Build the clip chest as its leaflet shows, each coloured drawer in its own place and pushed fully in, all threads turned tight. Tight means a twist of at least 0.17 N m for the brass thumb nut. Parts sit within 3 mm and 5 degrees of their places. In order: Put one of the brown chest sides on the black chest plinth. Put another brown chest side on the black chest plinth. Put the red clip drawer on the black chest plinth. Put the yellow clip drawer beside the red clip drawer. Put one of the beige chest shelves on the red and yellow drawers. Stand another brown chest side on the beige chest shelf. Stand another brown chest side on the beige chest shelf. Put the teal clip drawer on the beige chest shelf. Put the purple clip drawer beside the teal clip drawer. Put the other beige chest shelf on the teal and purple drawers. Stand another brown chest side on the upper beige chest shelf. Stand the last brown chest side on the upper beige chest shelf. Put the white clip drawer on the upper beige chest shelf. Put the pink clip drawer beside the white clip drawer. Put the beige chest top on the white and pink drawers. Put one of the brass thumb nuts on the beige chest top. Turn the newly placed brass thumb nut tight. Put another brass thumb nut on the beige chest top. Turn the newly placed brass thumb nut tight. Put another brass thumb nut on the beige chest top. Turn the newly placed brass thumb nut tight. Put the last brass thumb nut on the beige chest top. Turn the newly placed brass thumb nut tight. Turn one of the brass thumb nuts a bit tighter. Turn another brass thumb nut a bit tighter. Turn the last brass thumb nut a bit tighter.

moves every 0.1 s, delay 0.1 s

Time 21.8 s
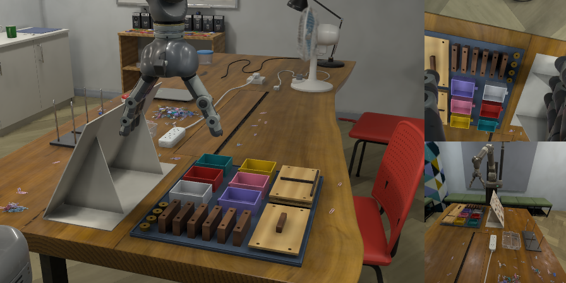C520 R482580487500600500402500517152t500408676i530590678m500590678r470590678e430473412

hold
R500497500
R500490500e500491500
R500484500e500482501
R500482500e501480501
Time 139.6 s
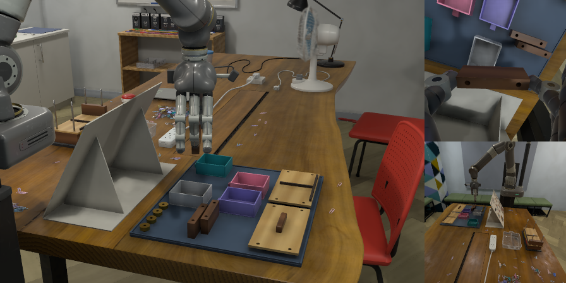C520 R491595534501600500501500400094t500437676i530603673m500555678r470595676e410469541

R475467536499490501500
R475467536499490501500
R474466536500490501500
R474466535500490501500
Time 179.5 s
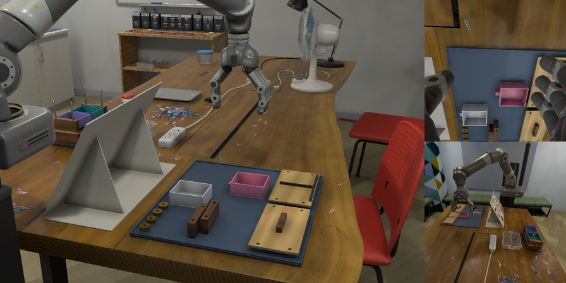C520 R528603593504600498595496468117t500429676i530569678m500569678r470569678e439499562

R538522466
R537521466501500500500
R535521465
R535522463
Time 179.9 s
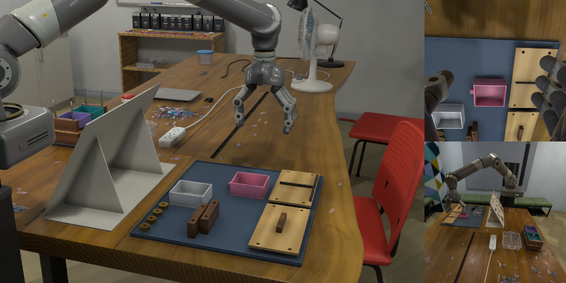C520 R544612578503600499595497469117t500429676i530569678m500569678r470569678e452510556

R534522463500500499500
R533522463
R530522464
R526521467
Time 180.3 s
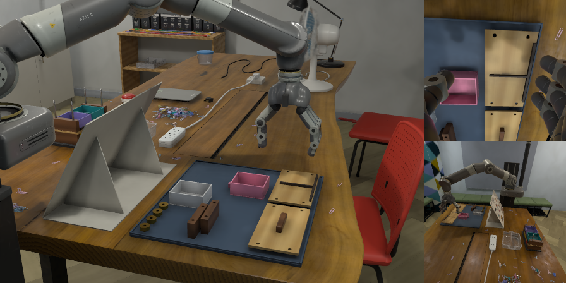C520 R559622561503600499595497469117t500429676i530569678m500569678r470569678e464523547

R517518478
R508514490
R503508497
hold
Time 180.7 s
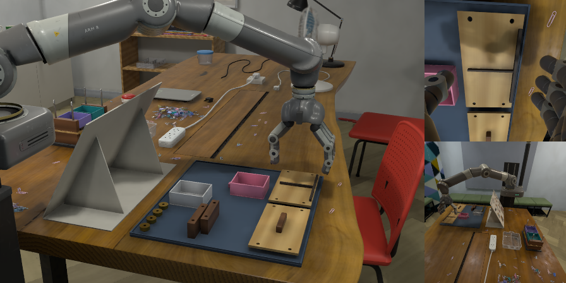C520 R564629555503600499595497469117t500429676i530569678m500569678r470569678e468529543

hold
hold
hold
hold
R499505500
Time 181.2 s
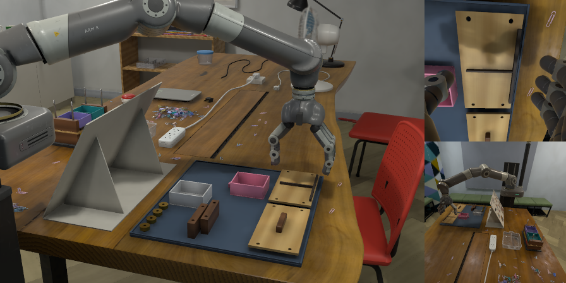C520 R564629555504600499595496469117t500429676i530569678m500569678r470569678e468529543

R499511500
R499516500500499500500
R499517500
R498515501
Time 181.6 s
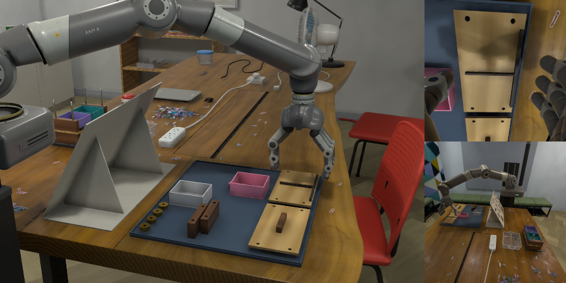C520 R564633555504600499595496469117t500429676i530569678m500569678r470569678e469531543

R498511501
R496508501
R496507501
R498509501
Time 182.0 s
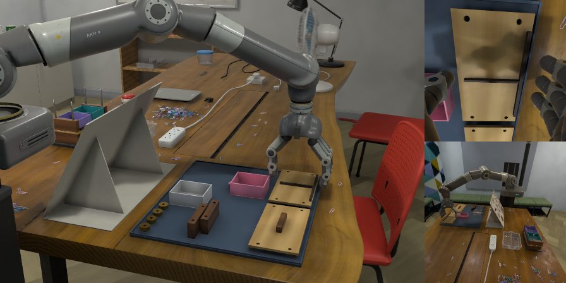C520 R562639555504600499595496469117t500429676i530569678m500569678r470569678e469533544

R499511500
R500511500
R500509500
R500505500
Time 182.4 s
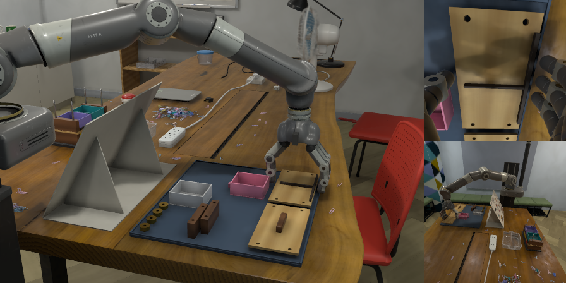C520 R562644556503600499595496469117t500429676i530569678m500569678r470569678e469536544

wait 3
Rt500499500
Rt500506500i500497500m500496500r500497500
Rt500507500i500496500m500495500r500496500
Rt500505500m500495500
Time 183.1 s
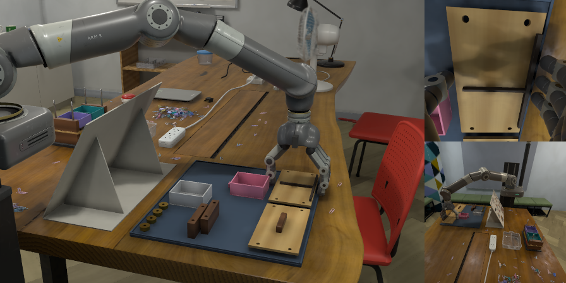C520 R562644555504600499595496469114t500431676i530568678m500568678r470568678e470536544

Rt500498500i500496500m500495500r500496500
Ri500496500m500495500r500496500
Ri500496500m500500501r500496500
Ri500496500m500501500r500496500
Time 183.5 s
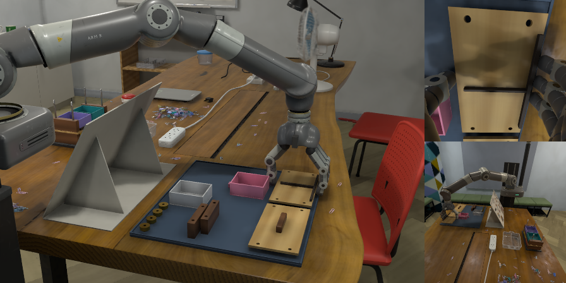C520 R562644555504600499595496469109t500431676i530564678m500563678r470563678e470536544

Ri500496500r500496500
Ri500495500r500496500
Rt500503500i500501500r500501500
Rt500509501i500499500m500497500r500499500
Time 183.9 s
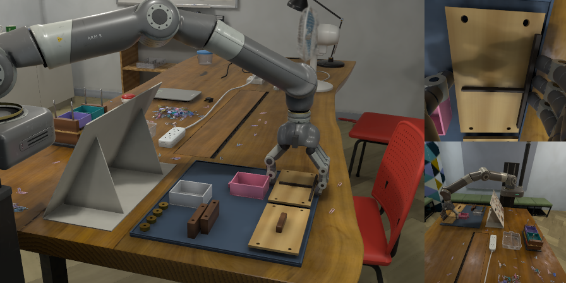C520 R562644555504600499595496469112t500429676i530560678m500564678r470560678e470536544

Rt500515501i500496500m500494500r500496500
R500499500t500518501i500492500m500492501r500492500
R500493500i500491500r500491500
R499484500t500516500i500489500m500493500r500489500
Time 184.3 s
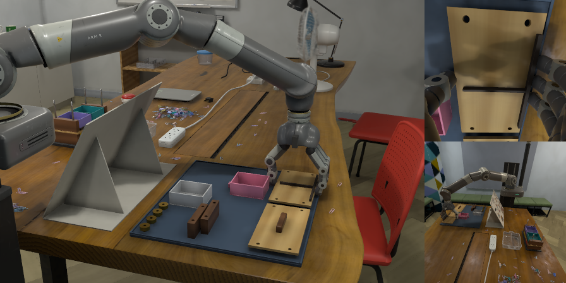C520 R562644555504600499595496469105t500433676i530562678m500562678r470562678e470536544

R497469502m500493500
R493459505
R482457513
R471462520
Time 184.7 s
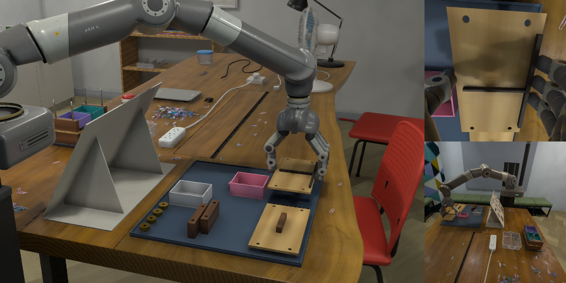C520 R561632557504600499595496469105t500433676i530561678m500562678r470561678e467527545

R465465525
R464467525
R463468525
R463469525
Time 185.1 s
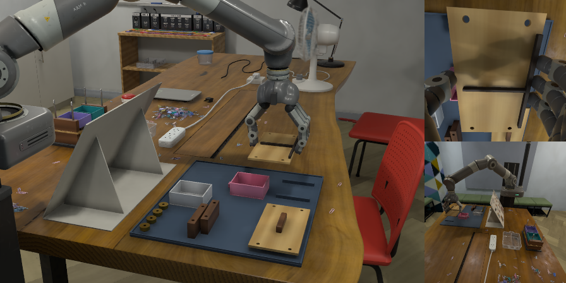C520 R545615568505600499595495469105t500433676i530561678m500562678r470561678e451504552

R463469526
R463469526
R463469526
R463469526499501501500
